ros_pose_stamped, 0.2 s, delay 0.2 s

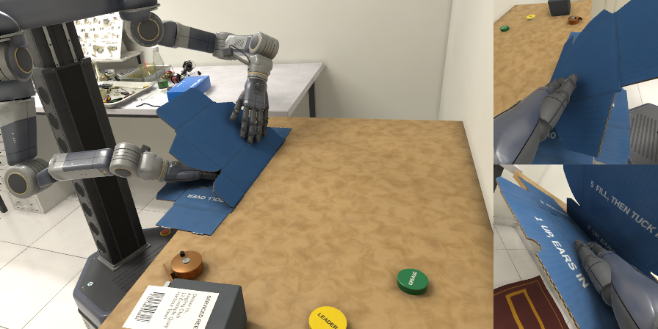R 453 40 709, 23 30 -92, 54 75 38, 31, tips 57 103 75, 27 144 95, 4 155 100, -18 145 97, -40 122 87. L 420 230 830, -43 -19 -88, -71 67 20, 31, tips 58 -103 74, 27 -144 96, 5 -154 101, -18 -145 97, -39 -121 88. Base. Camera 1160 -522 1246, -62 63 -46, 75 65 -12
right_pose: {position: {x: 0.4534, y: 0.0400, z: 0.7092}, orientation: {x: 0.301, y: 0.934, z: 0.184, w: 0.065}}
right_gripper: {position: 0.0314}
right_thumb: {thumb_x: 0.0568, thumb_y: 0.1030, thumb_z: 0.0749}
right_index: {index_x: 0.0267, index_y: 0.1443, index_z: 0.0953}
right_middle: {middle_x: 0.0039, middle_y: 0.1546, middle_z: 0.1004}
right_ring: {ring_x: -0.0180, ring_y: 0.1453, ring_z: 0.0968}
right_little: {little_x: -0.0398, little_y: 0.1217, little_z: 0.0869}
left_pose: {position: {x: 0.4199, y: 0.2301, z: 0.8296}, orientation: {x: 0.407, y: -0.880, z: -0.003, w: 0.245}}
left_gripper: {position: 0.0315}
left_thumb: {thumb_x: 0.0585, thumb_y: -0.1029, thumb_z: 0.0737}
left_index: {index_x: 0.0266, index_y: -0.1444, index_z: 0.0958}
left_middle: {middle_x: 0.0047, middle_y: -0.1543, middle_z: 0.1009}
left_ring: {ring_x: -0.0176, ring_y: -0.1446, ring_z: 0.0971}
left_little: {little_x: -0.0391, little_y: -0.1206, little_z: 0.0882}
base: {forward: 0.0000, left: 0.0000, turn_left: 0.000}

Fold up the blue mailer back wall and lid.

right_pose: {position: {x: 0.4481, y: 0.0366, z: 0.6931}, orientation: {x: 0.300, y: 0.940, z: 0.153, w: 0.047}}
right_gripper: {position: 0.0160}
right_thumb: {thumb_x: 0.0557, thumb_y: 0.1036, thumb_z: 0.0748}
right_index: {index_x: 0.0267, index_y: 0.1393, index_z: 0.1018}
right_middle: {middle_x: 0.0055, middle_y: 0.1375, middle_z: 0.1164}
right_ring: {ring_x: -0.0170, ring_y: 0.1347, ring_z: 0.1074}
right_little: {little_x: -0.0398, little_y: 0.1228, little_z: 0.0843}
left_pose: {position: {x: 0.4227, y: 0.2369, z: 0.8215}, orientation: {x: 0.344, y: -0.908, z: -0.112, w: 0.210}}
left_gripper: {position: 0.0189}
left_thumb: {thumb_x: 0.0562, thumb_y: -0.1039, thumb_z: 0.0744}
left_index: {index_x: 0.0266, index_y: -0.1438, index_z: 0.0965}
left_middle: {middle_x: 0.0048, middle_y: -0.1531, middle_z: 0.1022}
left_ring: {ring_x: -0.0175, ring_y: -0.1446, ring_z: 0.0975}
left_little: {little_x: -0.0395, little_y: -0.1229, little_z: 0.0852}
base: {forward: 0.0000, left: -0.0001, turn_left: 0.000}
